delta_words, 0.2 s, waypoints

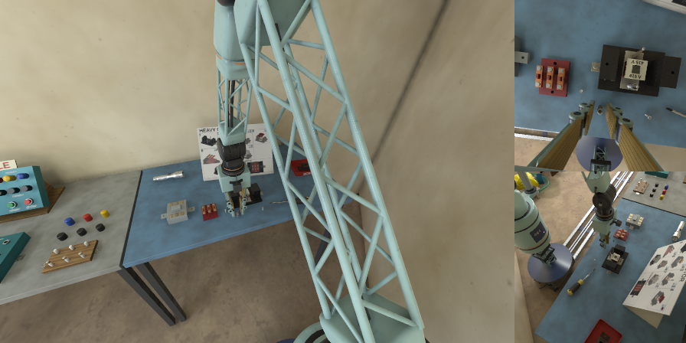R -93 686 588, 0 100 0, 95 0 31, 30. Base. Head -20 38. Camera 725, 0 61 79, 100 0 0

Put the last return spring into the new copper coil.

R up 1 close 30 B500500500 E497500
